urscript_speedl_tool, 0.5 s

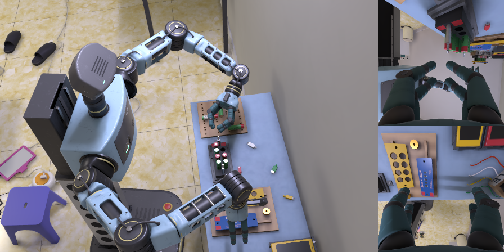R 35 1257 566, 0 100 0, 8 0 -100, 112, tips 19 -66 131, 19 66 131, -19 66 131, -19 -66 131. L -13 1279 957, -47 36 -81, 87 3 -49, 17, tips 19 17 131, 19 -17 131, -19 -16 131, -19 16 131. Base. Camera 1411, -7 80 60, 100 9 0

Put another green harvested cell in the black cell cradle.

speedl(in_tool([0.000, -0.001, -0.001, 0.00, 0.00, 0.00]), a=5) # right
rq_move(0) # right
set_thumb([0.000, 0.000, 0.000]) # right
set_index([0.000, 0.000, 0.000]) # right
set_middle([0.000, 0.000, 0.000]) # right
set_ring([0.000, 0.000, 0.000]) # right
speedl(in_tool([0.142, -0.064, -0.166, -0.64, 0.39, -0.33]), a=5) # left
rq_move(216) # left
set_thumb([0.000, 0.000, 0.000]) # left
set_index([0.000, 0.000, 0.000]) # left
set_middle([0.000, 0.000, 0.000]) # left
set_ring([0.000, 0.000, 0.000]) # left
set_base([0.000, 0.000, 0.000])
